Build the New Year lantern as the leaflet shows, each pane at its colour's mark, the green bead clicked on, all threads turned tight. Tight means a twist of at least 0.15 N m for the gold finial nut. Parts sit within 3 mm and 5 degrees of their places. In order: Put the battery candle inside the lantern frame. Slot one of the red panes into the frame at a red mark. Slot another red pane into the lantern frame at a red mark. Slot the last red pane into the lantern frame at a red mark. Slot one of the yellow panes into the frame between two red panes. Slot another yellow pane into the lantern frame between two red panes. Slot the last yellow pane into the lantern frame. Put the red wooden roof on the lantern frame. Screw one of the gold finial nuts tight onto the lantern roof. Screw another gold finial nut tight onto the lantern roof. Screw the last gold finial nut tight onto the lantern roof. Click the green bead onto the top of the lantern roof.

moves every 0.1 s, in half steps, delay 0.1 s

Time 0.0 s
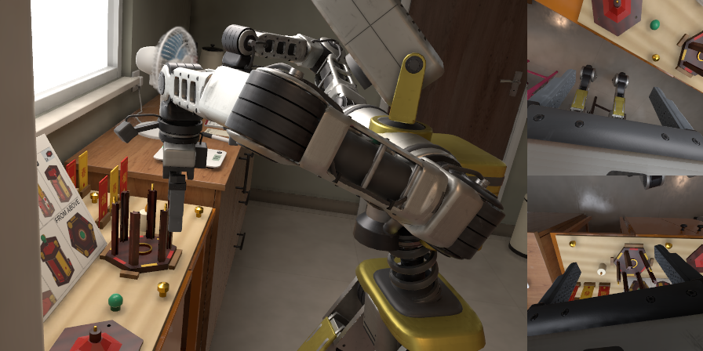C520 R491581533500600500518500402110e545535579 L474590442500600500482500598110e507528378

hold
R500494500 L500494500
R500482500e500482500 L500482500e500482500
R500466500e500464500 L500466500e500464500
R500454500e500456500 L500454500e500456500
R500450500e500456500 L500450500e500456500
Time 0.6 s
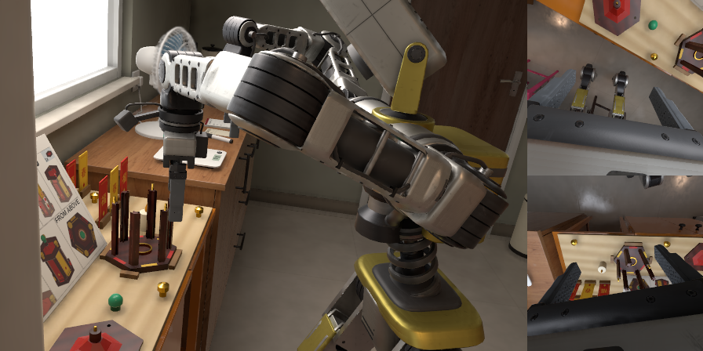C520 R491574533500600500518500402110e545529579 L474583442500600500482500598110e507521378

R500452500e500456500 L500452500e500456500
R500462500e500458500 L500462500e500458500
R500478500e501468502 L500478500e498468501
hold
hold
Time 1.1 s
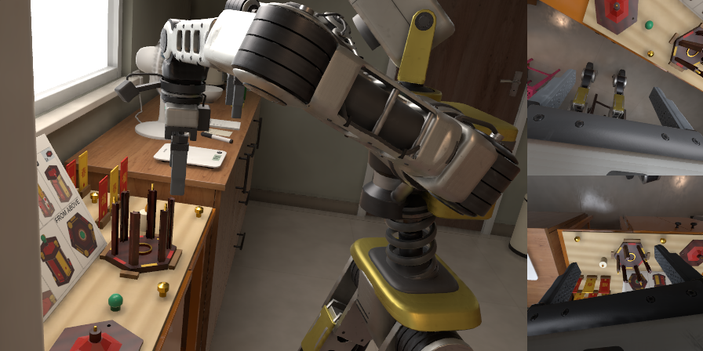C520 R491565533500600500517500402110e545519579 L474574442500600500482500598110e507512378

hold
hold
hold
Re494510502
Re486532508
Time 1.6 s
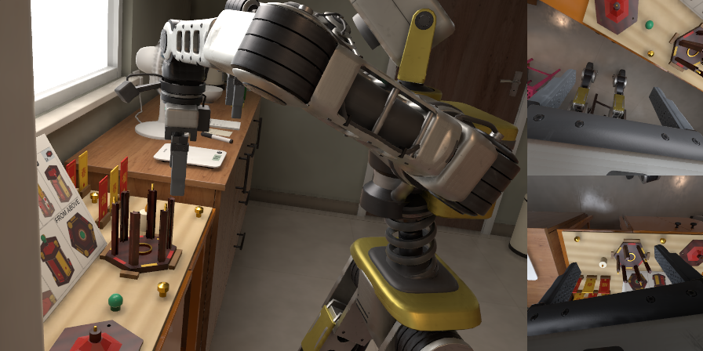C520 R491565533500600500517500402110e545521580 L474575442500600500482500598110e507512378

Re479548511
Re473554509
Re472552505
R494514502500502500460e477546503
R479544507500510500460e493524503
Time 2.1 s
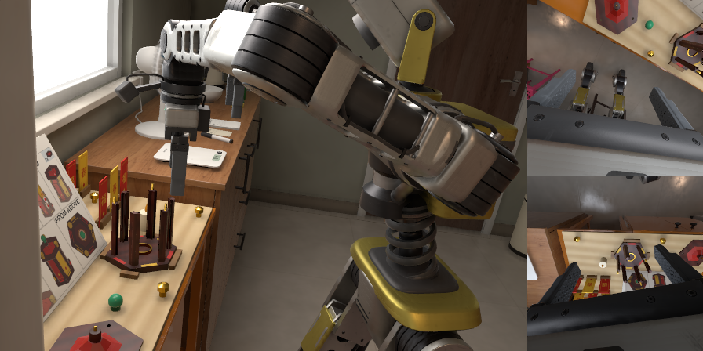C520 R490567533500600500517500401108e539534582 L474575442500600500482500598110e507512378

R466570512500516500460
R451580518500518500475
R440580523500520500500
R433578526500520500500
R431574526500520500500
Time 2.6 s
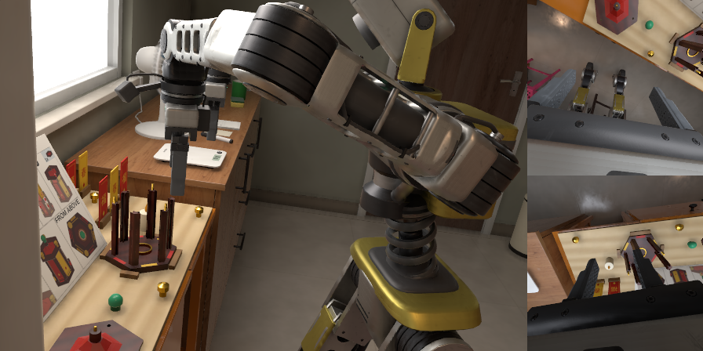C520 R476587538500600500500500400052e533544581 L474575442500600500482500598110e507512378

R430572525501520502500
R428572525501520502500
R426570526501520502500
R426572526501520502500
R428574525501520502500
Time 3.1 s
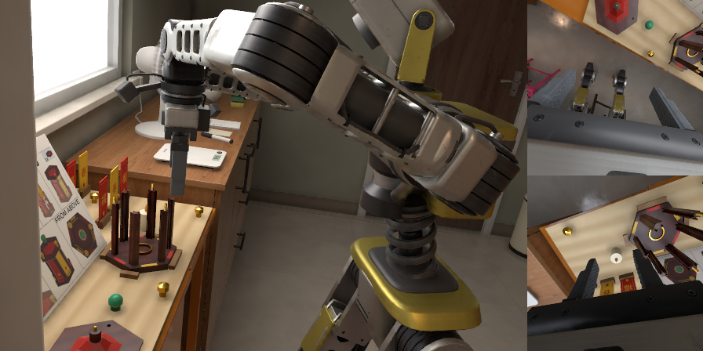C520 R457608545500600500481500402052e522563574 L474575442500600500482500598110e507512378

R430574525500520500500
R436578522500520500500
R444582521501518502500
R465576515501512502500
R483562507501508502500
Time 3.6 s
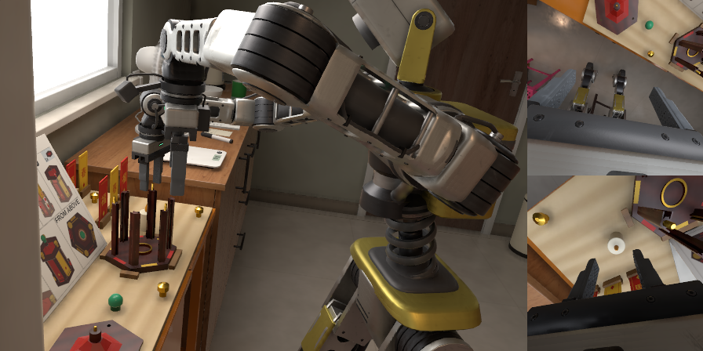C520 R441629551501600499465500406052e512574564 L474575442500600500482500598110e507512378

R496538502
hold
hold
hold
R498516501
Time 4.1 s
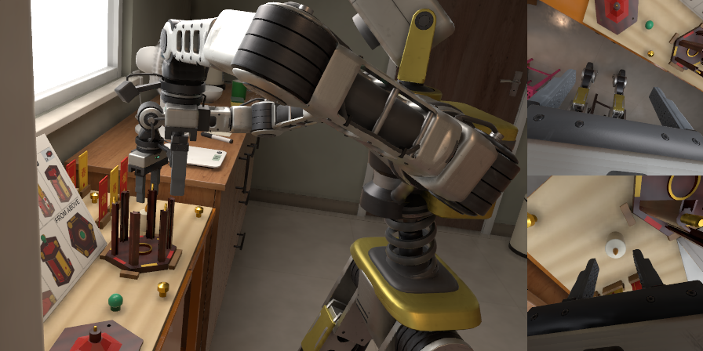C520 R441634551500600500463500407052e512576563 L474575442500600500482500598110e507512378

R499534498
R499544498
R500544500
R500534500
R500522500
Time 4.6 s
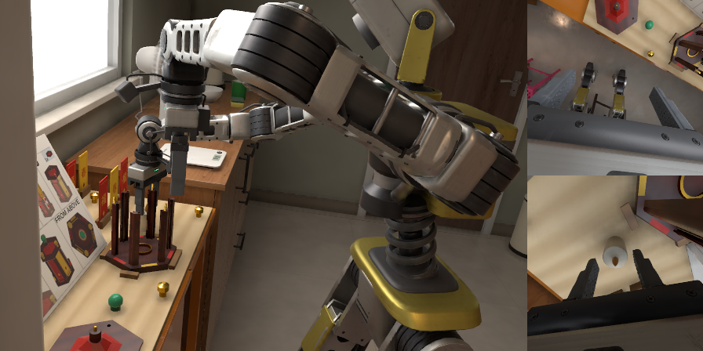C520 R441644551500600500463500407052e511579561 L474575442500600500482500598110e507512378

R500510500
hold
hold
R500500500500500500460
R500500500500500500460
R500500500500500500460
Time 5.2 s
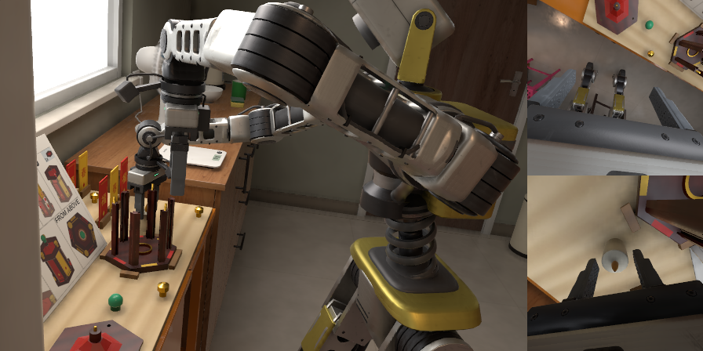C520 R441646551500600500463500407036e511580560 L474575442500600500482500598110e507512378

R500500500500500500490
R500500500500500500490
R500500500500500500490
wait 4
R500468500
R499434498500498500500
R495410493500494500500e496478512
R490404487500490500500
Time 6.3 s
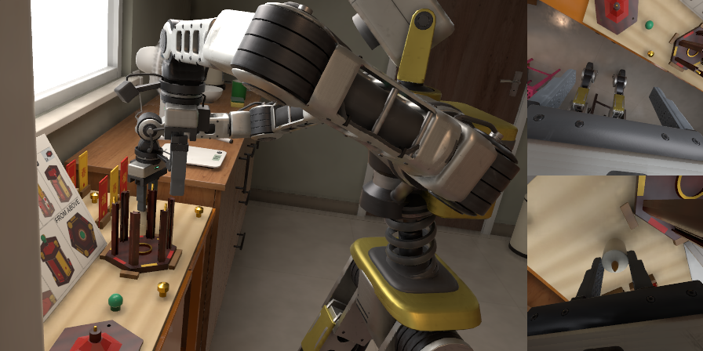C520 R441636550500600500464500407036e511576563 L474575442500600500482500598110e507512378

R481404475500488500500
R477408466500490500500
R476414453499490498500
R478418446499488498500e459468478
R484422440500488500500e463456485
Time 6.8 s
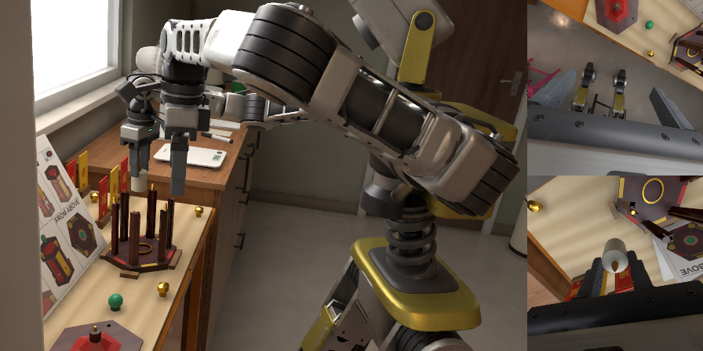C520 R435610541500600500474500403036e502569559 L474575442500600500482500598110e507513378

R495426435500490500500e470450491
R512432430500490500500e480450498
R531444429500488500500e492454506
R549478434500488500500e506470515
R556518442499490498500e513490516
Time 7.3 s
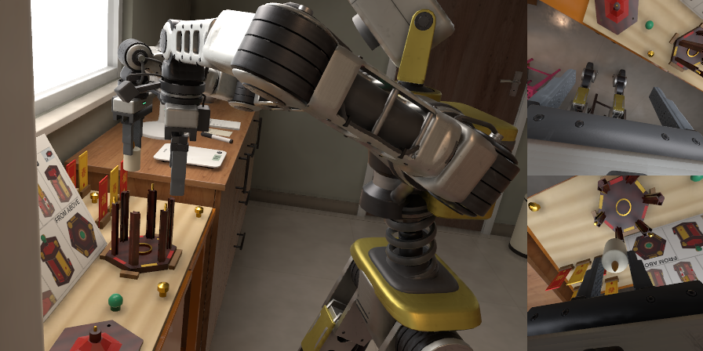C520 R438592522499600501485501401036e498556559 L474574442500600500482500598110e507512378

R541560464497490499500e516516513
R522590485497492499500
R509602496
R502602499
R499602498
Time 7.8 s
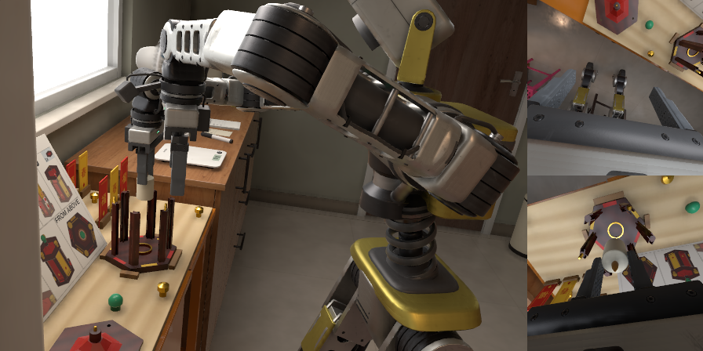C520 R446613516501600500492500400036e502563561 L474575442500600500482500598110e507513378

R499598498
R501578502
R501552502
R500526500
R500508500
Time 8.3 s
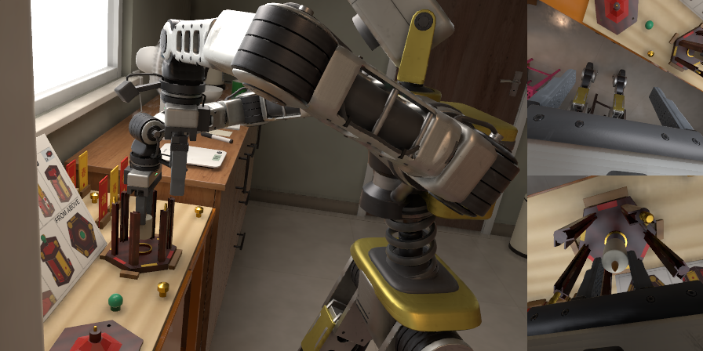C520 R446634516500600500492500400036e503570559 L474575442500600500482500598110e507513378

hold
hold
R499508498
R499520498
R499524498
R500522500
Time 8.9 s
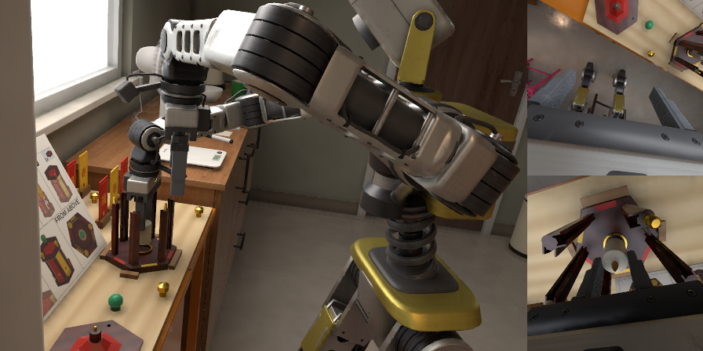C520 R446637515500600500492500400036e503571558 L474575442500600500482500598110e507513378

R500522500
R500520500
R500512500
hold
hold
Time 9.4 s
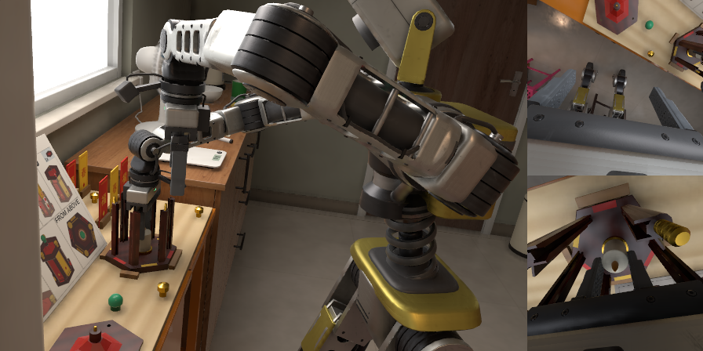C520 R446641515500600500492500400036e503572558 L474575442500600500482500598110e507513378

R500500500500500500514
hold
hold
hold
R500480500
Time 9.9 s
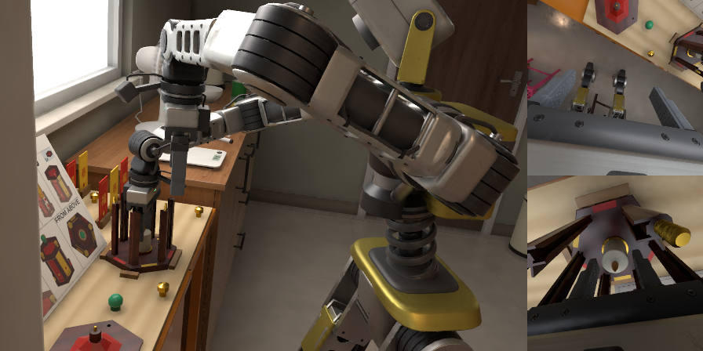C520 R446642515500600500492500400050e503572558 L474575442500600500482500598110e507513378

R500442500
R500414500
R500408500
R500410500
R500410500
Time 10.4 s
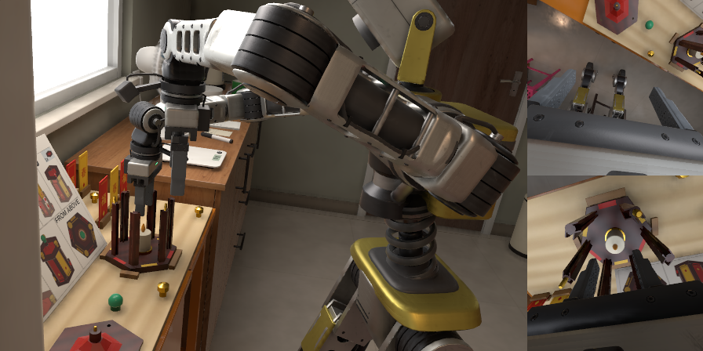C520 R446620515500600500492500400050e502565561 L474575442500600500482500598110e507513378

R500410500
R500408500
R500410500
R500410500
R500432500
